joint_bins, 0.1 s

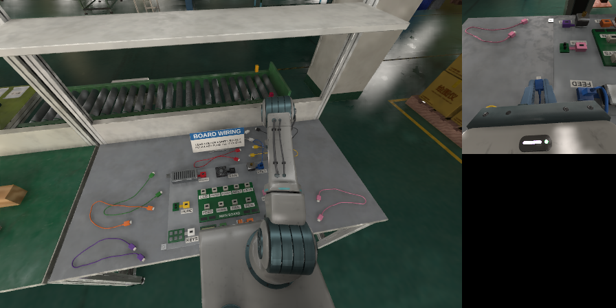R joints 12 72 -9 68 -11 86 -21, 490 -205 47, -76 -10 -64, -14 99 1, 16. Torso joints 598. Base. Camera -2 138 802, 60 -10 -79, -16 -99 0

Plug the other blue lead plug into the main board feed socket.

124 117 128 142 123 117 125 1 128 128 128 128
